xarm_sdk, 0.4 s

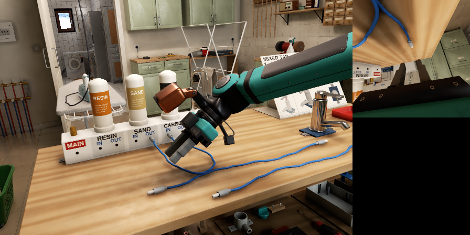R 432 506 96, -17 76 -62, -98 -22 -1, 30. Base. Camera -196 543 398, 95 -8 -30, -10 -99 -6
arm.set_servo_cartesian([432.2, 506.4, 96.1, -179.5, 51.5, -76.9])
arm.set_gripper_position(232)
base.move(0.0, 0.0, 0.0)

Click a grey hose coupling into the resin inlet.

arm.set_servo_cartesian([431.3, 509.8, 57.4, -180.2, 51.5, -73.0])
base.move(0.2, 0.1, 0.0)
